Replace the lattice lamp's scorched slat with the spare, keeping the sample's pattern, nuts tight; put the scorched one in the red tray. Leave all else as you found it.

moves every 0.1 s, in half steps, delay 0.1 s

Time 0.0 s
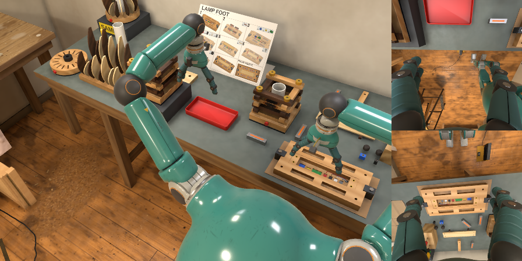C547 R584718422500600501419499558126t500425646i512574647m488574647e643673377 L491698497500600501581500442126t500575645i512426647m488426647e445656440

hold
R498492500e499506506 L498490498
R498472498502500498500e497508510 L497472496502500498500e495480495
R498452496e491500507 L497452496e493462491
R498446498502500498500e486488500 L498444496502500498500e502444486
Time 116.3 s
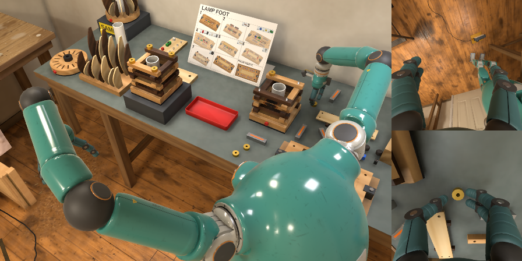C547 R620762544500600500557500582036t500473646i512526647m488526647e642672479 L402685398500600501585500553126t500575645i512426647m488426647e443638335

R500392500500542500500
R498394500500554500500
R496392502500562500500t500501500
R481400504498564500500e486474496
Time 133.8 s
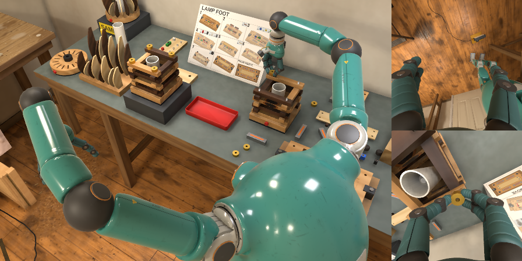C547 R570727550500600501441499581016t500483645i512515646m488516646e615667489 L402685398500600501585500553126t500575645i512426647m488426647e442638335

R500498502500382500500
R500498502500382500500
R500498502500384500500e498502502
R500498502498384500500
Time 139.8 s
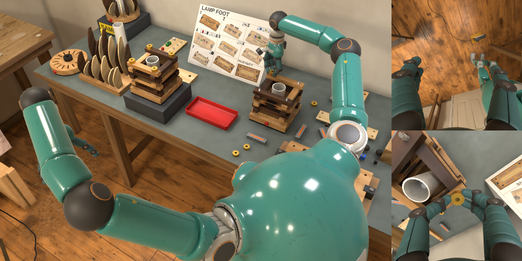C547 R570727550500600500455500589017t500482645i512516646m488516646e614666489 L402685398500600501585500553126t500575645i512426647m488426647e442638335

R502500502498384500500t500516493i500487495m500490496
R502500502498384500500t500518492i500486495m500489496e498504502
R500500502500384500500t500516494i500487496m500490497
R500500502500384500500t500517493i500486495m500489496
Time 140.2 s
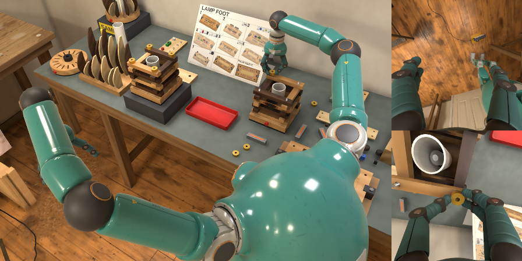C547 R571727550500600500403500523017t500482645i512517646m488516646e614668490 L402685398500600501585500553126t500575645i512426647m488426647e442638335

R500500502498382502500t500518492i500485494m500488496e500504500
R500500502498382500500t500516493i500487495m500490496
R498500502500384500500t500513495i500488496m500491497
R498500502500384500500i500489496m500492497
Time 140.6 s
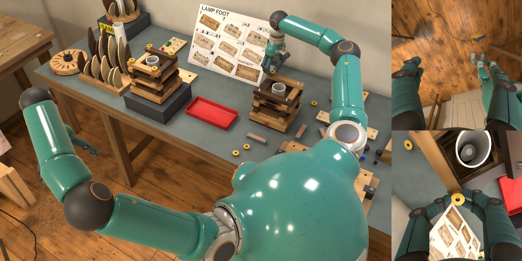C547 R571727550500600500420500441017t500482645i512517646m488516646e614669490 L402685398500600501585500553126t500575645i512426647m488426647e442638335

R498500502500382500500e498502502
R498500502500382500500
R498500500500384500500i500488496m500491497
R498500500498384500500
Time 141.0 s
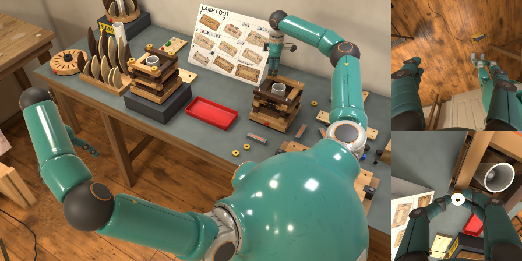C547 R570727551500600500494500400017t500482645i512517647m488516646e614670490 L402685398500600501585500553126t500575645i512426647m488426647e442638335

R498500500498412500500t500506498i500495498m500496499e498500498
R498500500500456500500t500499500i500501500m500501500
Rt500498500i500502500m500502500
Rt500497500i500502500m500503500
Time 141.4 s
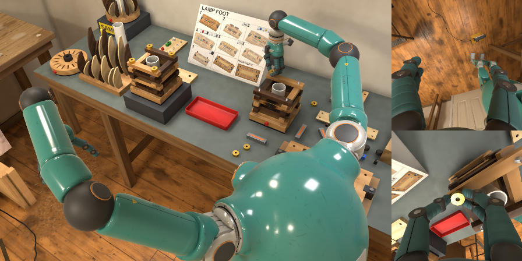C547 R570726551500600500544500410020t500481645i512518647m488518646e614671491 L402685398500600501585500553126t500575645i512426647m488426647e443638335

Rt500497500i500503500m500504500
Rt500497500i500503500
Ri500503500
R500498500500504500500
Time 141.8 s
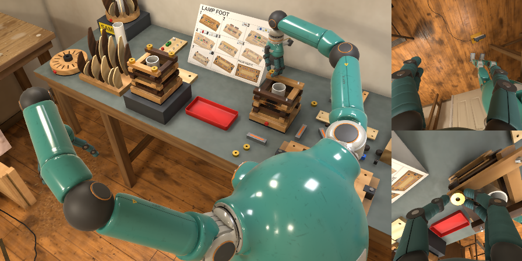C547 R570727551500600500544500410027t500477645i512521647m488521646e614671491 L402685398500600501585500553126t500575645i512426647m488426647e443638335

R502498500500510500500t500499500m500501500
R502498500500538500500m500501500
R502498500500580500500
R500500500500606500500m500501500
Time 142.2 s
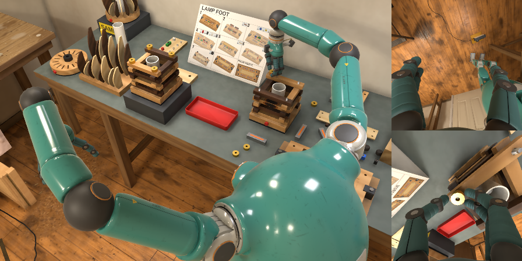C547 R570726551500600500524500403029t500476645i512523647m488522646e614671491 L402685398500600501585500553126t500575645i512426647m488426647e443638335

R502500500502614500500e500490498
R502498500502616500500
R502496498500614500500
R500502498500614500500
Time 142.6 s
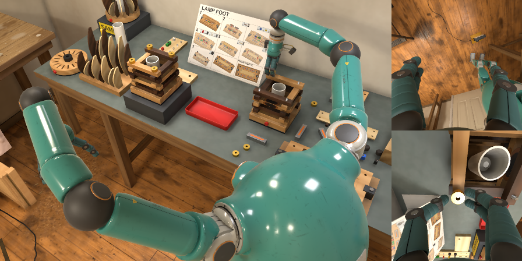C547 R570726551500600501443500418030t500476645i512523647m488523646e615669490 L402685398500600501585500553126t500575645i512426647m488426647e443638335

R500502500500614500500e498490498
R500500500500616500500
R500498498500616500500
R500500498500616500500
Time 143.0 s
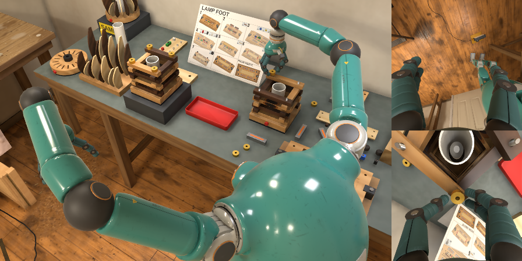C547 R571726551500600500401500489030t500476645i512523647m488523646e614668490 L402685398500600501585500553126t500575645i512426647m488426647e443638335

R500500498500616500500e498490498
R500500498500614500500
R498498498502614498500
R498500500500616498500
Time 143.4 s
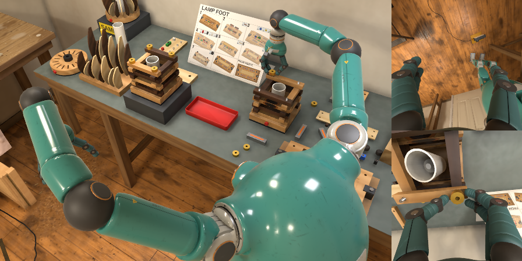C547 R571726550500600500426500568030t500476645i512523647m488523646e614667489 L402685398500600501585500553126t500575645i512426647m488426647e443638335

R500500500500616500500e496490498
R500502500500614500500
R498500500502614500500
R498500500502614500500e498490498
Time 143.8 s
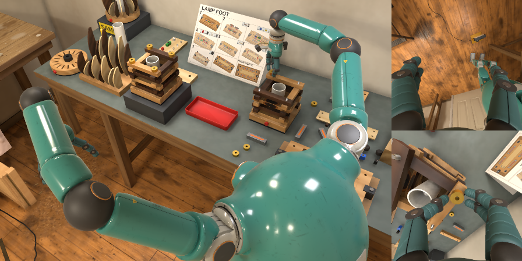C547 R570726550500600500503500600030t500476645i512523647m488523646e613665489 L402685398500600501585500553126t500575645i512426647m488426647e443638335

R500500500500616500500
R498500502500616500500
R500500502500616500500e494492499
R500502502500614498500
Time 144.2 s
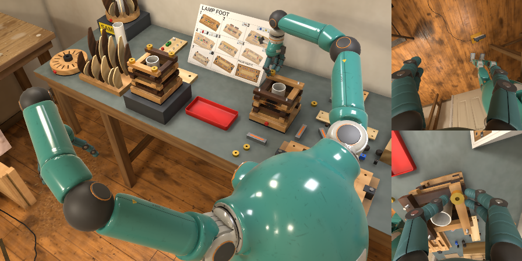C547 R570726550500600500578500563030t500476645i512523647m488523646e613664489 L402685398500600501585500553126t500575645i512426647m488426647e442638335

R500502500500614498500i500499500
R500502500502588500500t500509500i500490500m500491500
R502502500502550500500t500512500i500488500m500488500e498492498
Rt500506500i500496500m500495500
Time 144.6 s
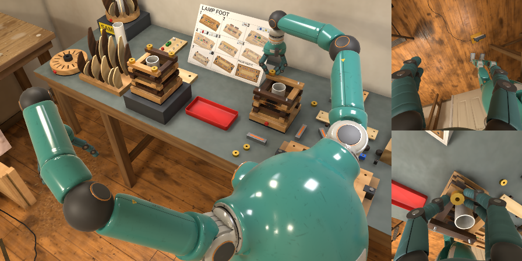C547 R570727550500600500600500496021t500480646i512518647m488519647e612663489 L402685398500600501585500553126t500575645i512426647m488426647e442638335

R500500500500500500500t500505498i500497498m500498499
R500502500500466500500t500512494i500491495m500493496
R500500500500422500500t500518491i500486493m500488494
R502498500498394500500
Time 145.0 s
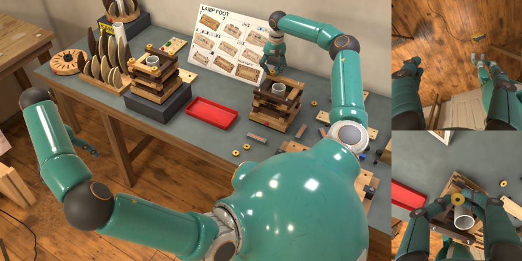C547 R570727550500600500599500510016t500483645i512516646m488516646e612662489 L402685398500600501585500553126t500575645i512426647m488426647e443638335

R502498500498386500500t500518492i500485495m500486495e502504500
R502498500500384500500i500486495m500487496
R502498500500384500500
R502498500500384500500
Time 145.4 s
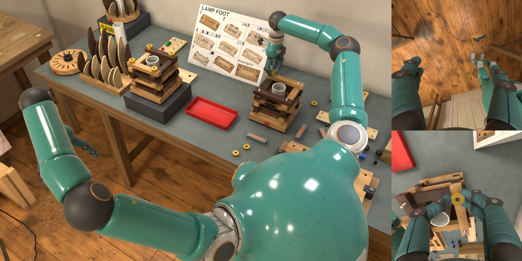C547 R570727550500600500558500582016t500483645i512515646m488516646e613664489 L402685398500600501585500553126t500575645i512426647m488426647e442638335

R502498500500384502500e504502500
R502498500498382502500
R502498502498382500500
R502498502500384500500
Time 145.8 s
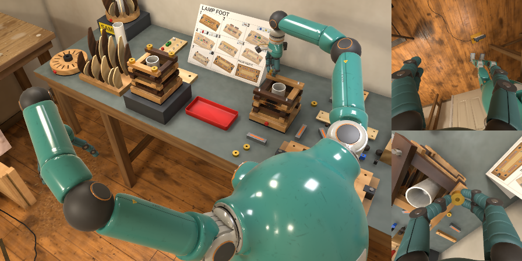C547 R570727550500600500475500597015t500483645i512515646m488516646e614665489 L402685398500600501585500553126t500575645i512426647m488426647e443638335

R502498502500384500500e502502500
R502498502500384500500
R500498502500384500500
R500498502498384500500
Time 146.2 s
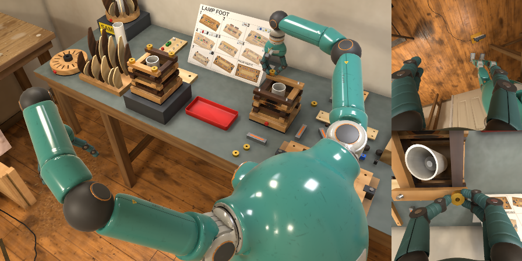C547 R571727550500600500410500544015t500483645i512515646m488516646e614667490 L402685398500600501585500553126t500575645i512426647m488426647e442638335

R500498502498382500500e496504502
R500498502500382500500
R500498502500384500500
R500498502498382500500e496504502
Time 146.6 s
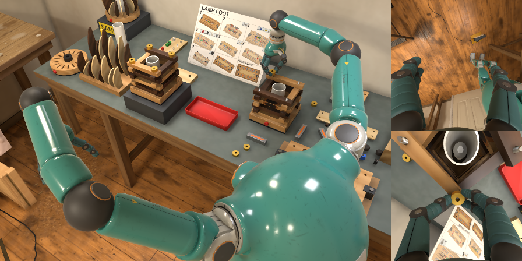C547 R571726550500600501409500459015t500483645i512515646m488516646e615669490 L402685398500600501585500553126t500575645i512426647m488426647e442638335

R498498502498384500500
R498498500500384500500
R498502500500382500500e500504502
R500500500500382500500
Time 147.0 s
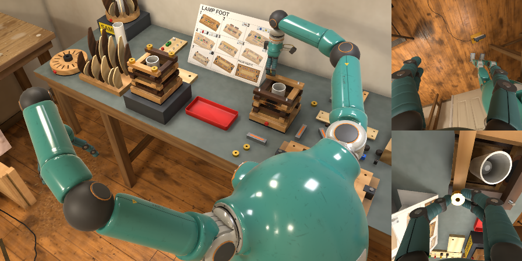C547 R570726551500600500472500404015t500483645i512515646m488516646e615670490 L402685398500600501585500553126t500575645i512426647m488426647e443638335

R498500500500384500500
R498498500498414500500
R500496500498460500500
R500494500500490500500
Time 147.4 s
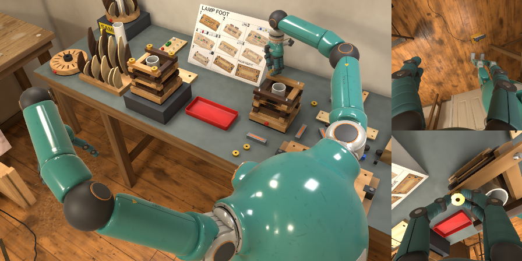C547 R570726551500600500541500409015t500483645i512515646m488516646e614671491 L402685398500600501585500553126t500575645i512426647m488426647e442638335

hold
hold
R500496500
R500484500
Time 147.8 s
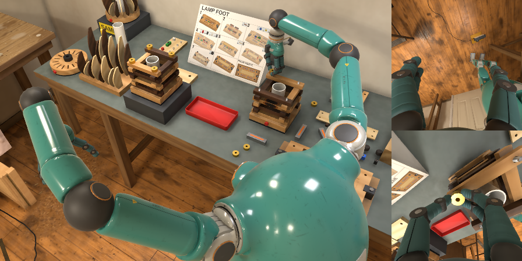C547 R570725551500600500543500410015t500483645i512515646m488516646e614671491 L402685398500600501585500553126t500575645i512426647m488426647e442638335

R502470500
R506460501500504500500e497478494
R518458502500510500500
R543466507500532500500
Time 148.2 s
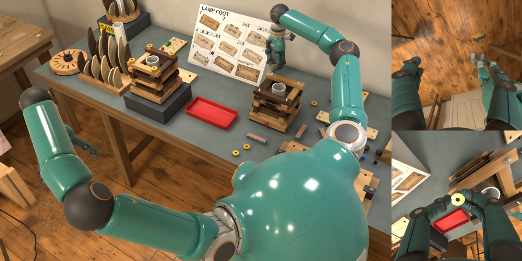C547 R571719551500600500541500409015t500483645i512515646m488516646e614669490 L402685398500600501585500553126t500575645i512426647m488426647e442638335

R570482508500556500500
R581494510500582500500
R583498510500602500500
R581498512500612498500e532494486
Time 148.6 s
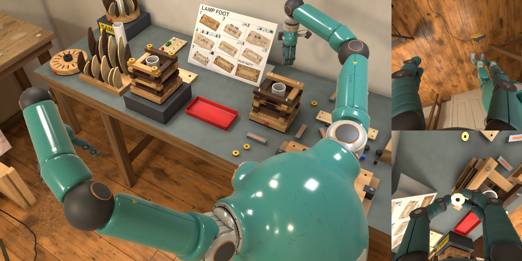C547 R586715553500600500493500400015t500483645i512515646m488516646e620667488 L402685398500600501585500553126t500575645i512426647m488426647e442638335

R581498512500612498500i500486495m500486494e528492485
R581500512502614500500
R581500512502614500500
R581502510500614498500
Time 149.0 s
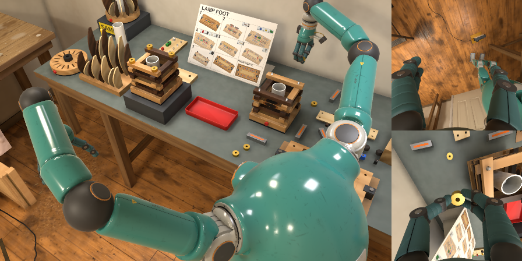C547 R604715555500600500421500439015t500483645i512515646m488516646e627666485 L402685398500600501585500553126t500575645i512426647m488426647e442638335

R581502510500614498500
R577512511500612500500e511506495
R573528509500614500500e508506497
R556548507502612498500
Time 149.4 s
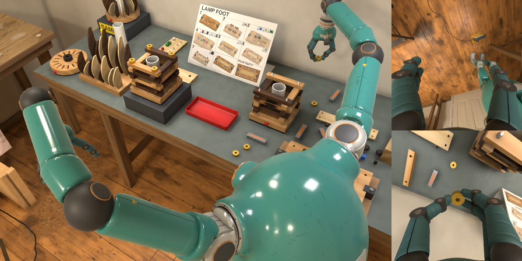C547 R621718558500600500402500519015t500483645i512515646m488516646e630668484 L402685398500600501585500553126t500575645i512426647m488426647e442638335

R540566505502614498500
R520578502500614500500
R506580501500614500500
R500582500502614500500
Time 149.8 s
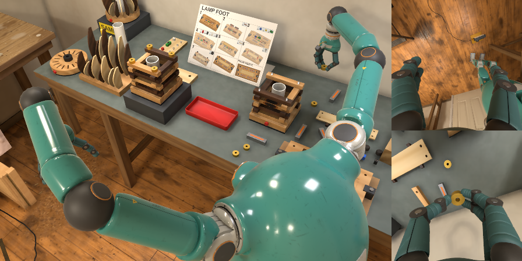C547 R628732559500600500450500587015t500483645i512515646m488516646e633672484 L402685398500600501585500553126t500575645i512426647m488426647e442638335

R500582500502612500500e501520506
R502580500500608500500
R500580500500598500500
R500582498500574498500
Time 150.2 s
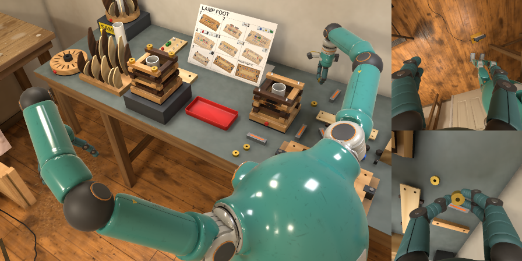C547 R628750559500600500529500596015t500483645i512515646m488516646e633678485 L402685398500600501585500553126t500575645i512426647m488426647e442638335

R500578500502546498500
R500564500502522500500
R500546500
R500532500
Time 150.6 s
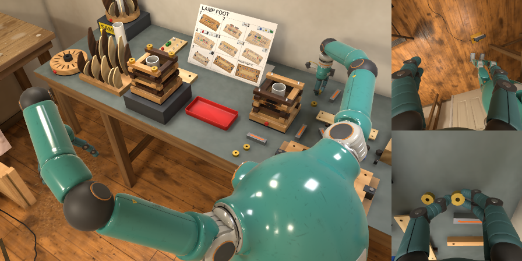C547 R628765559500600500556500583015t500483645i512515646m488516646e632685487 L402685398500600501585500553126t500575645i512426647m488426647e442638335

R498522500500500500500
hold
R500502500
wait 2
Rt500509497i500493498m500493498
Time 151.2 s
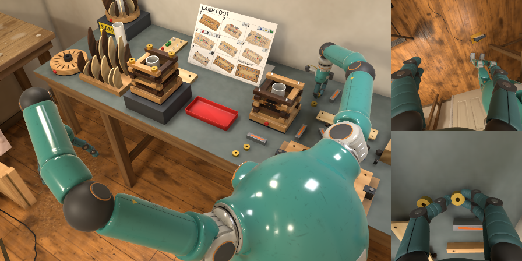C547 R628769559500600500556500583015t500483645i512515646m488516646e631688488 L402685398500600501585500553126t500575645i512426647m488426647e442638335

Rt500499500i500499500m500499500
Rt500498500i500502500m500501500
Rt500498500i500503500m500503500
Rt500497500i500504500m500504500
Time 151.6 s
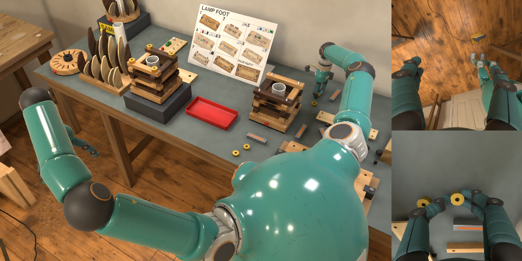C547 R628769559500600500556500583019t500481645i512516646m488517646e631688488 L402685398500600501585500553126t500575645i512426647m488426647e442638335

Rt500492500i500510500m500509500
Rt500490500i500511500m500510500
Rt500490500i500510500m500509500
Rt500493500i500508500m500507500
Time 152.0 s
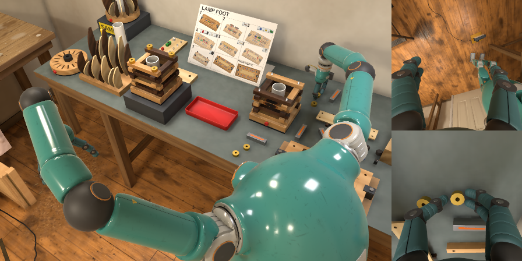C547 R628769559500600500556500583034t500474645i512525646m488525646e631688488 L402685398500600501585500553126t500575645i512426647m488426647e442638335

Rt500495501i500505501
R500500500t500502500i500499500m500499500
Rt500511498i500492499m500491499
Rt500519495i500485497m500485497
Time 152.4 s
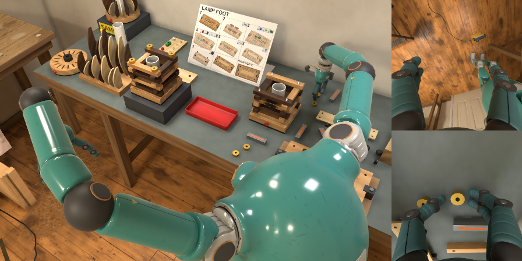C547 R628769559500600500556500583041t500470645i512528646m488528646e631688487 L402685398500600501585500553126t500575645i512426647m488426647e442638335

Rt500518494i500485496m500486496
R500484500t500493503i500504502m500505502
R500462500t500487504i500509503m500509503
R500434500t500487504i500510503m500510503e507460493
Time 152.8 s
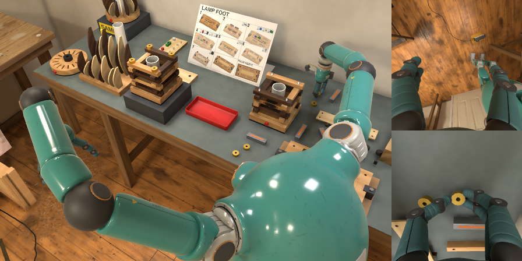C547 R628767559500600500556500583025t500479644i512521645m488521645e632688487 L402685398500600501585500553126t500575645i512426647m488426647e442638335

R500410500t500496501i500504501m500504501
R500394500m500501500
R500390500t500502499i500499499m500499499
R498390500
